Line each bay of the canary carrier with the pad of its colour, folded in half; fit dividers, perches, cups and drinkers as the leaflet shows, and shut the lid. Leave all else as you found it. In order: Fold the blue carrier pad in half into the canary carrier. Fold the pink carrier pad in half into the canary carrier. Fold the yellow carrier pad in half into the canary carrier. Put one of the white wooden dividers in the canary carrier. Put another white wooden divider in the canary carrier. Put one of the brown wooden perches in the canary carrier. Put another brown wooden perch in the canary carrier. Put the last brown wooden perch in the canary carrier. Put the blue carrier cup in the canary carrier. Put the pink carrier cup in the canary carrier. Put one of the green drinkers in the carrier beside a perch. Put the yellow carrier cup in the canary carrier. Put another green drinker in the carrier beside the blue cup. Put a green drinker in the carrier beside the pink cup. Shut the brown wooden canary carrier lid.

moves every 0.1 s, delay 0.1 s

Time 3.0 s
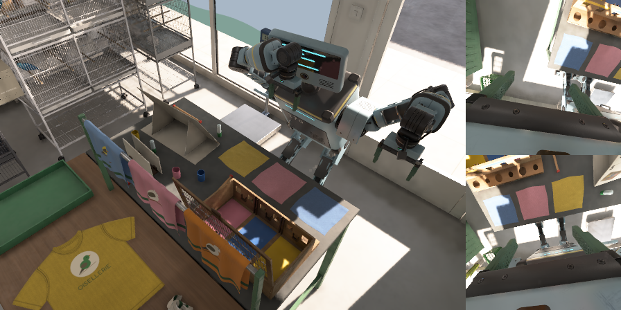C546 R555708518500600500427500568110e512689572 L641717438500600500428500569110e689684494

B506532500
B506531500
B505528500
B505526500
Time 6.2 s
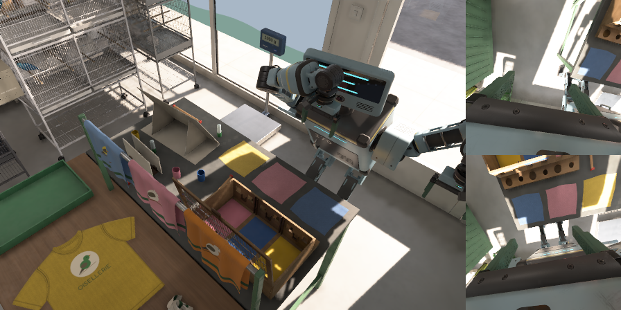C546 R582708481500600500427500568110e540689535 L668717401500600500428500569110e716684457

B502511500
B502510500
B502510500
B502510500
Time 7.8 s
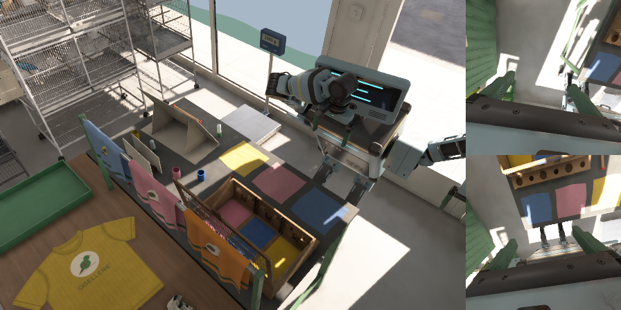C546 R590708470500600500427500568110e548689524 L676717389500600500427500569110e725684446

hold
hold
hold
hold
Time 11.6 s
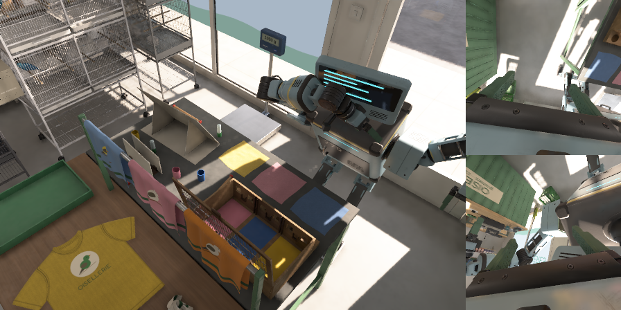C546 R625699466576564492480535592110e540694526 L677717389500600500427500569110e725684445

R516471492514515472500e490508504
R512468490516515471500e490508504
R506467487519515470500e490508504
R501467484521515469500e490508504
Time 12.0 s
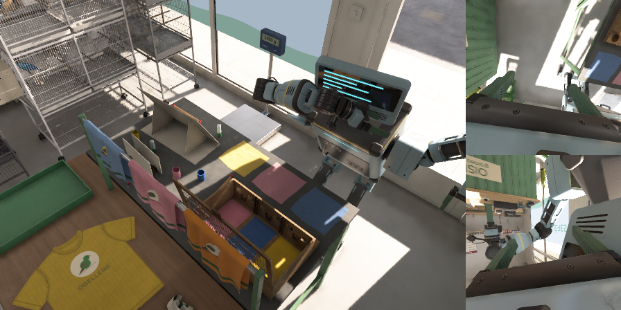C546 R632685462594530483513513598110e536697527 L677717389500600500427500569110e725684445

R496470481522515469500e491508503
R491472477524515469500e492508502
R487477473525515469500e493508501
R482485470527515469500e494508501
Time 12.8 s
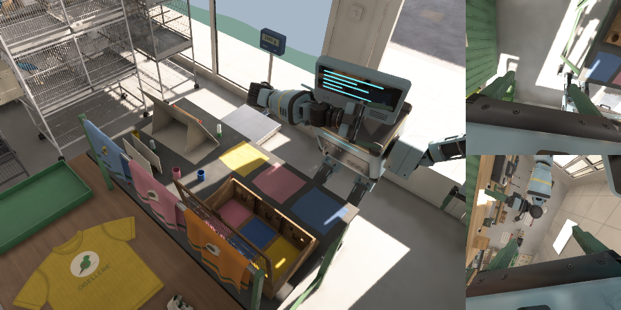C546 R619671438576478438523420556110e530703529 L677717389500600500427500569110e725684445

R469533470533517475500
R469542475534518477500e495508500
R470550481534517480500e496506501
R472556487534517482500e496506501
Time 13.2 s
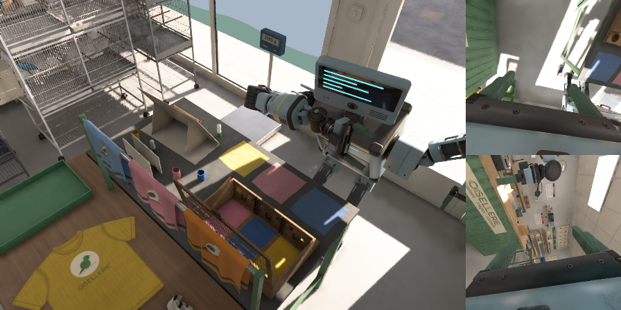C546 R606687426550494414497400505110e528707529 L677717389500600500427500569110e725684445

R475561495533517484500
R478564503533517486500
R480565511534516488500e497504501
R482562519533516490500e497506500
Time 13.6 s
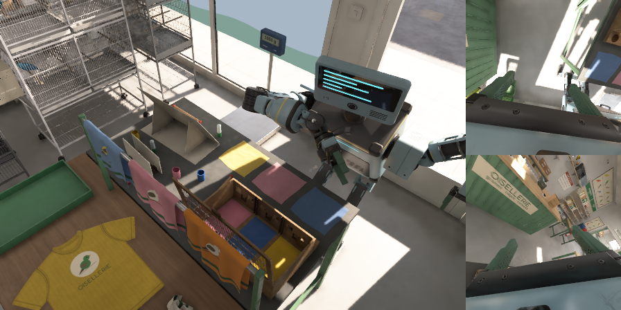C546 R595715425529531410470414460110e526710530 L677717389500600500427500569110e725684445

R485560525531515492500
R487556531530514494500
R489551536530513496500
R490545538528511497500e498505499
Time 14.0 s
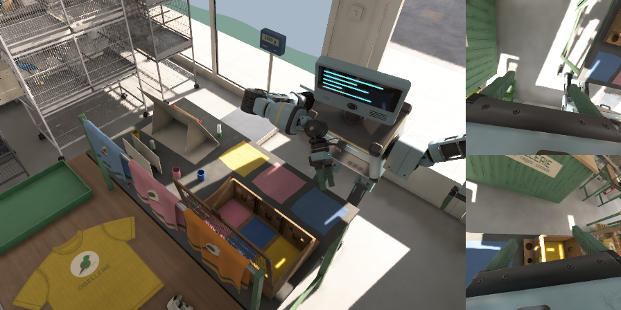C546 R588741437516568428449444435110e524712530 L677717389500600500427500569110e725684445

R492540539527510498500e497507499
R493533539524509500500e498505499
R493529540523508501500e498504500
R494523538521507501500e499504499
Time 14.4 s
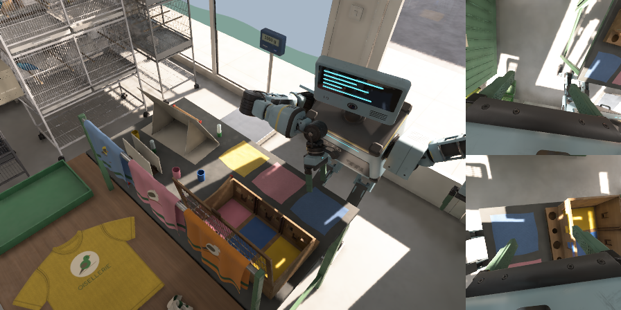C546 R585757455509590458438472427110e523714530 L677717389500600500428500569110e725684445

R494519535519506502500
R495514531516505502500
R496511528515504502500
R496508525513503502500e499502500
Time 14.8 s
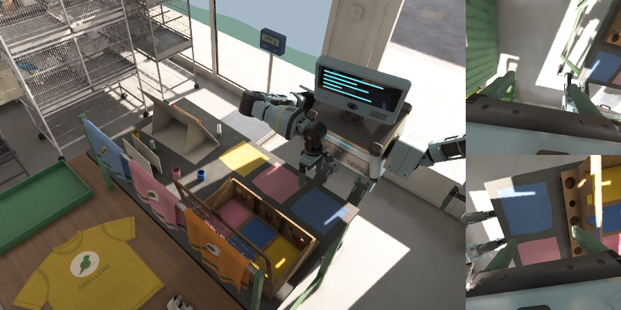C546 R582765470504599483432490428110e522715531 L677717389500600500427500569110e725684445

R497506521510502502500e499504499
R497504516508502502500e499503499
R498502511506501501500
R499502507504500500500
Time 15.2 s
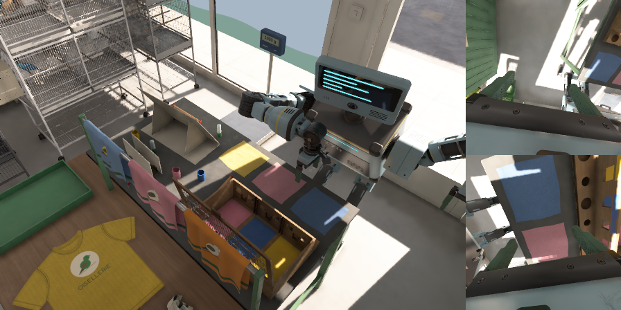C546 R581767479500600498429498429110e522716531 L677717389500600500428500569110e725684445

R500501503502500500500
R500500501
hold
hold
hold
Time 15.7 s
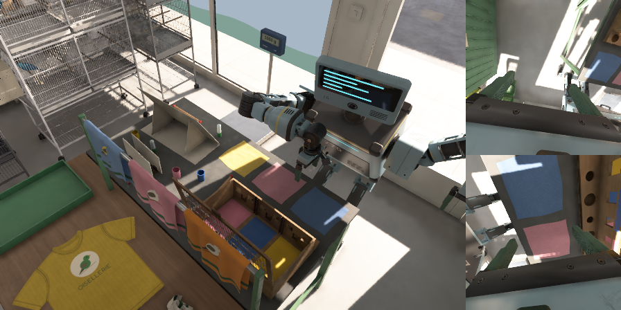C546 R580767480500600500429500429110e522717531 L677717389500600500427500569110e725684445

hold
L502501500
L504504499500501502500
L506507498501502503500
L508509498501503504500e510509500
L509512498501504505500e513511501
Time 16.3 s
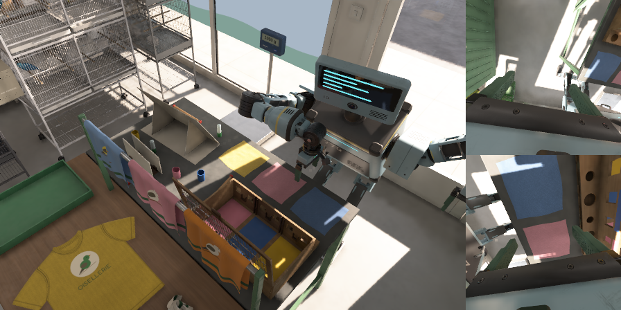C546 R580767480500600500429500429110e522717531 L678718389498600500428498570110e727686445

L509515498501505506500e516514499
L509518497501506506500e518518497
L508521497501508507500e519521497
L506524497501509509500e520525496
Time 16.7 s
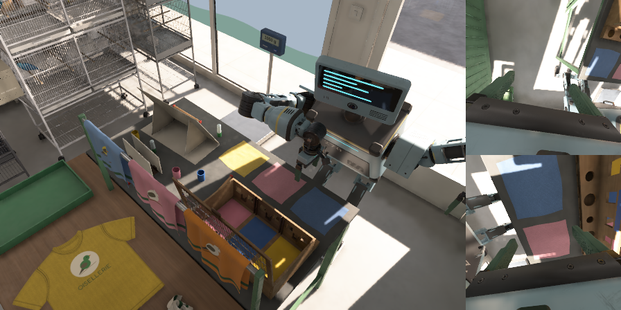C546 R580767480500600500429500429110e522717531 L682725388490599502434491575110e734692445

L503527498500510510500e520528495
L498529499500512510500e518531493
L492530500500514511500e516534491
L486532502500516512500
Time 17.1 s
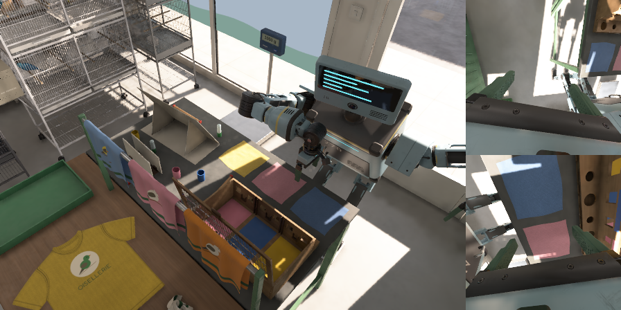C546 R580767480500600500429500429110e522717531 L684737387476597506449482584110e743704442

L480532504499517512500
L475531506499517512500e505538484
L472528510501514510500e501541481
L470527514504512508500e496540479
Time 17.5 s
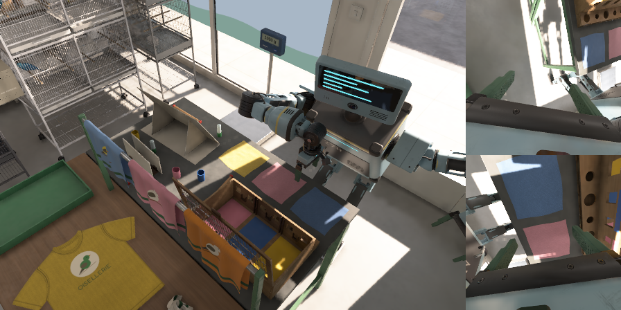C546 R580767480500600500429500429110e522717531 L675750389460591513476476594110e747720437

L468525517505511506500e491534479
L465521520504511504500e486531477
L461518523504512503500e481528475
L459513525502514502500
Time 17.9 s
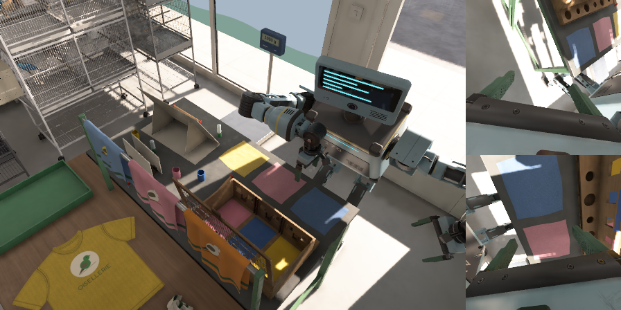C546 R580767480500600500429500429110e522717531 L661761396455586526496469595110e744737427

Re501500500 L459511528501515501500e472520474
L460507530499516501500e470514474
L462503531497516500500e467508476
L465502532496515499500e466502478
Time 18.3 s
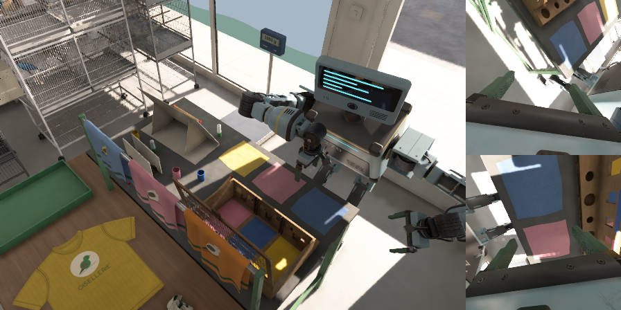C546 R580767480500600500429500429110e522717531 L643766408461584537518468593110e732745416

L468500533494516498500e465495480
L472499532493515497500e464491482
L476499530492514497500e466488485
Re500501500 L480499529491514497500e466485488
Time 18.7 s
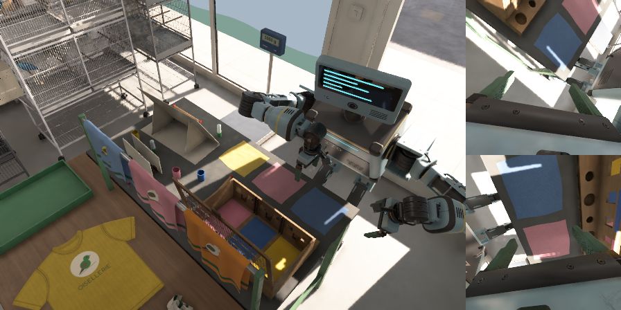C546 R580767480500600500429500429110e522716531 L629766422473589537539475589110e716744407

L484499527490513496500e467482490
Re500500500 L487500524489512496500e469480493
L490501521490511496500e473479496
L493501518490510496500e475479498
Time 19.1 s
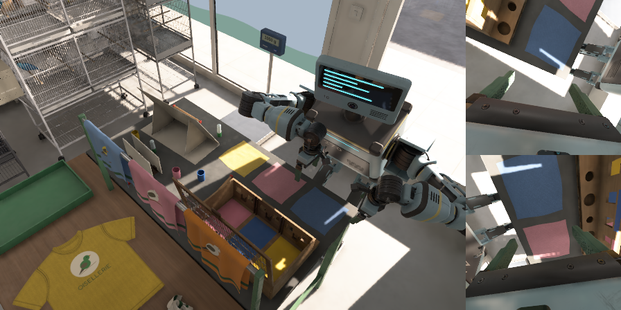C546 R580767480500600500429500429110e522716531 L621766434485595527555485582110e701736402

L496500515490508496500e478479500
L497501512490507496500e481477502
L498501510491506496500e484480502
L499500508492505497500e485483503
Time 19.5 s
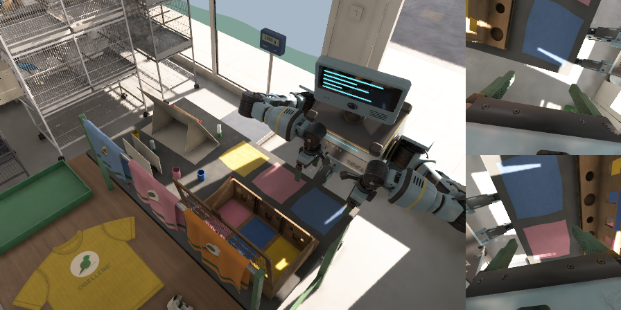C546 R580767480500600500429500429110e522717531 L619767441494599514565493576110e691727402

L500501505493504498500e490486503
L500501504494504498500e492487503
L500501503496503498500e493490503
L500500502497502499500
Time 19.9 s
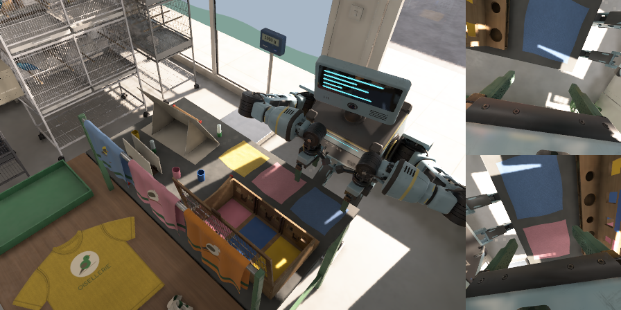C546 R580767480500600500429500429110e522717531 L619767444499600503570499572110e686720404

hold
hold
R500501500500500500492 L500502500500500500492
R501508500 L499508502
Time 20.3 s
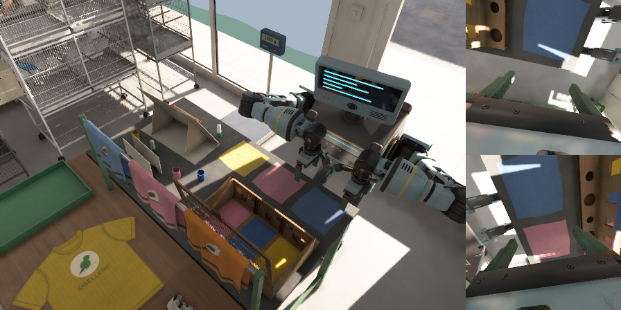C546 R580767480500600500429500429110e522717531 L619767444500600500571500570110e685718404

R503516499500500500482 L498516503500500500477
R505524499 L496524505
R505529499500501500483 L496529506500500499483
R505532499 L495531507e488509497
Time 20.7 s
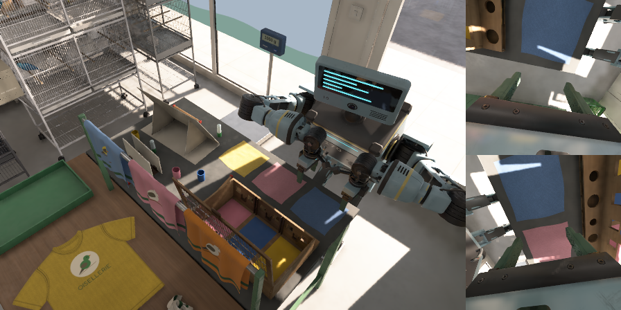C546 R582774480500600500429500429087e522720529 L618774446500600500571500570087e682721403

R505532499500500500483 L495532506500500500483
R506532499 L495532506
R506532499500500500486e501515492 L496532507500500501486
R505532499e502514492 L496532507
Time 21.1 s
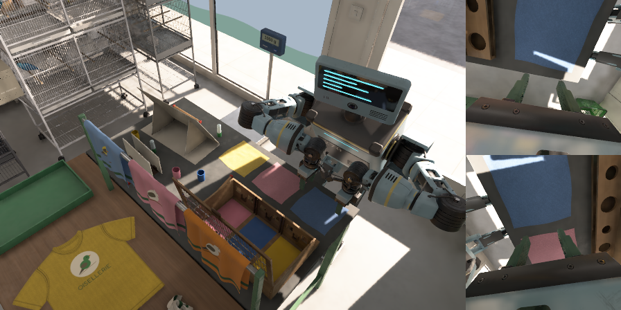C546 R584788480500600500429500430056e522727525 L616788448501600500571499570056e677726402

R505532500e501515492 L496532505499500500497
R503532500 L497533503
R501531500 L498532502
R500525500 L500525500e495511500
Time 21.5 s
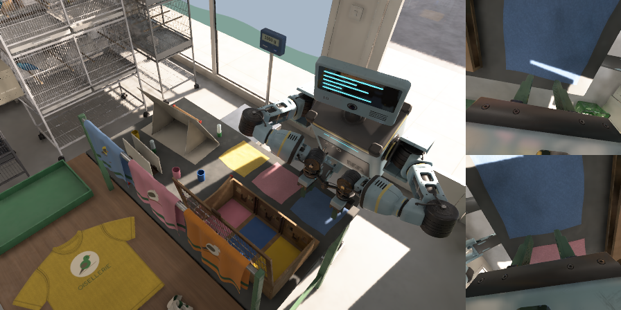C546 R586802479500600500429500430043e522734522 L614802451500600500571500570041e671734401

R500517500500500500497 L500517500
R500510500 L500510500
R500507500 L500507500
R500505500 L500505500
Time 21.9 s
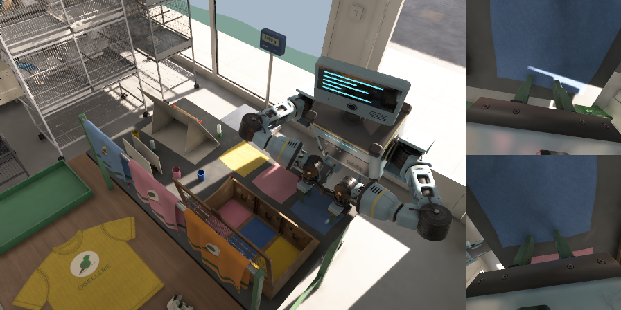C546 R586811479500600500429500430040e523740521 L614811451500600500571500570041e669738401

R500503500 L500503500
R500503500 L500502500
R500503500 L500503500
hold
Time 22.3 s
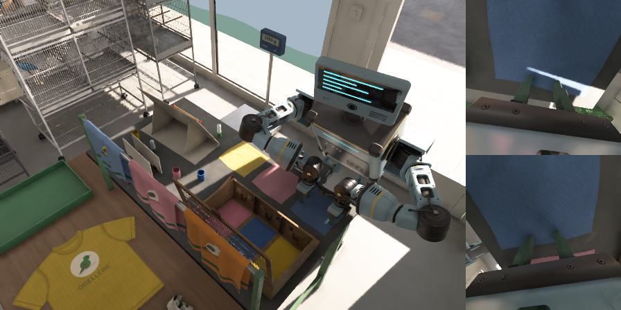C546 R586812479500600500429500430040e523741521 L614812451500600500571500570041e669739401

hold
R500503500500500500490 L500503500500500500490
R500503500500500500490 L500503500500500500490
R500503500500500500490 L500503500500500500490
R500503499500500500490 L500503499500500500490
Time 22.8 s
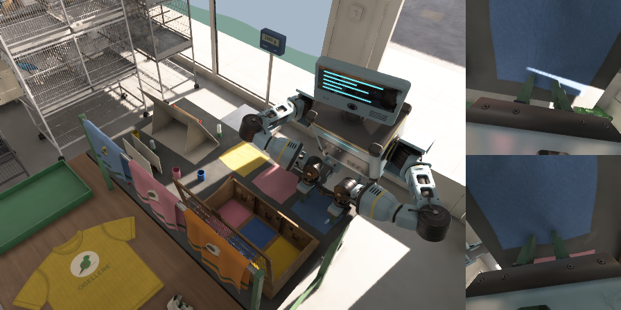C546 R586812480500600500429500430031e523741520 L614812451500600500571500570032e669739401

R500503499500500500490 L500503499500500500490
R499503499500500500490 L500503499500500500490
R499503500500500500491 L500503499500500500490
R499503500500500500494 L500503499500500500493
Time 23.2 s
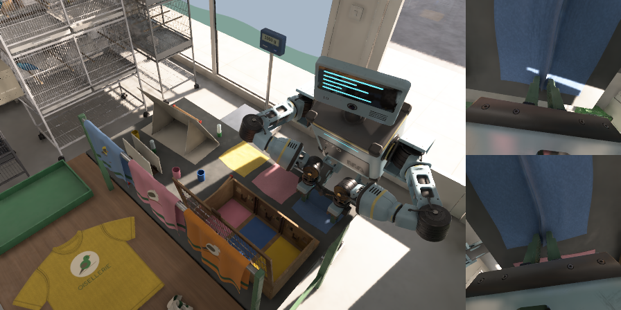C546 R586812479500600500429500430013e523741520 L614812451500600500571500570014e669739401

R499503500500500500495 L500503499500500500493
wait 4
L500503500
hold
hold
L500503500501500500495
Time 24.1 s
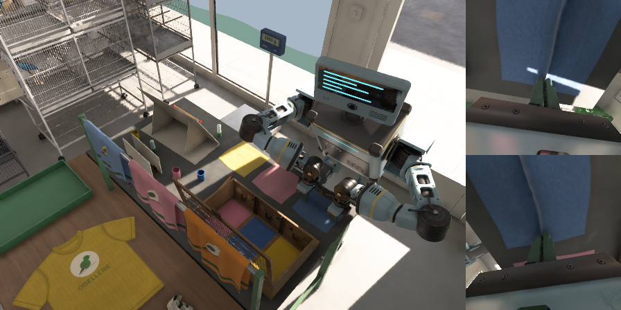C546 R586812479500600500429500430003e523741520 L614812451500600500571500570004e669739401

hold
L500503500500500500500
hold
hold
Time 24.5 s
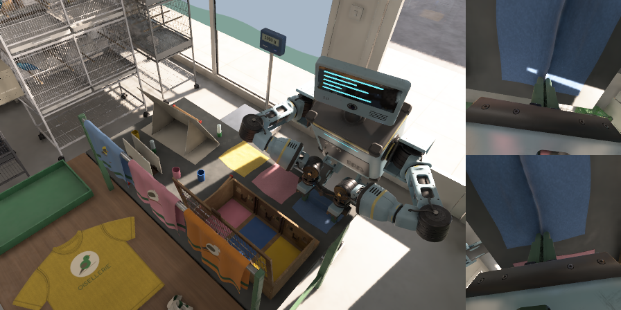C546 R586812479500600500429500430003e523741520 L614812451500600500571500570002e669739401

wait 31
R500498500 L500499500
R500493500 L500493500
R500487500 L500486500
R500482501 L500482500
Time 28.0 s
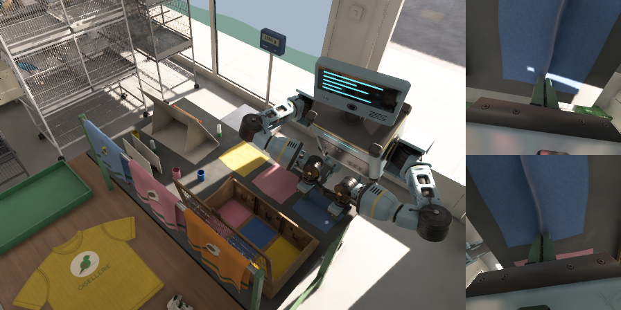C546 R586811479500600500429500430003e523740520 L614811451500600500571500570002e670738401

R500480500e499486503 L500480500
R500480500e501485502 L500480500
R500480500 L500481500
R500481500 L500480500
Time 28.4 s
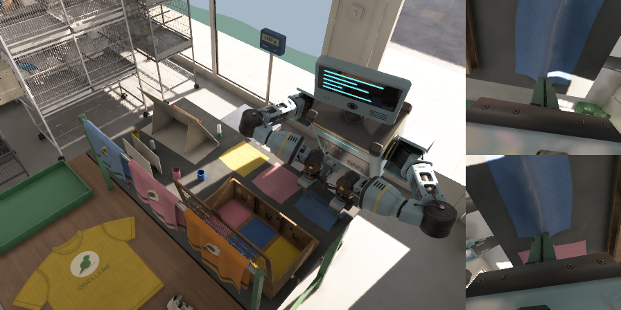C546 R586801479500600500429500430003e523734522 L614801451500600500571500570002e671734401

R500481500 L500481500
R500480500 L500481500
R500480500 L500480500
R500482500 L500481500
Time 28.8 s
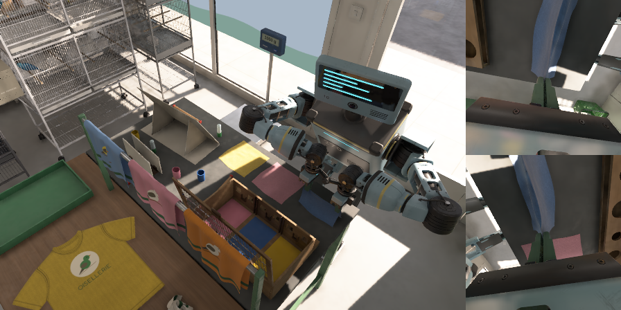C546 R586793479500600500429500430003e523730523 L614793451500600500571500570002e672729402

R500485500 L500485500
R500490500 L500490500
L500495500
R500499500
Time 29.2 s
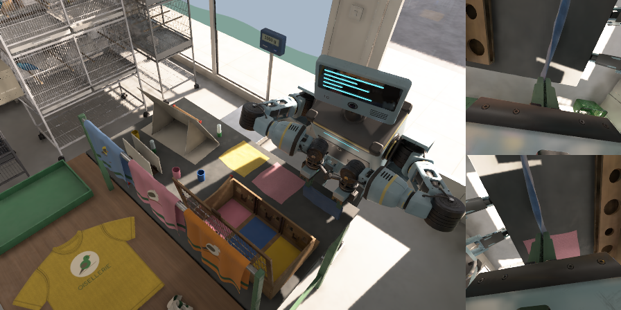C546 R586787479500600500429500430003e523727523 L614787451500600500571500570002e673726402

hold
hold
hold
hold
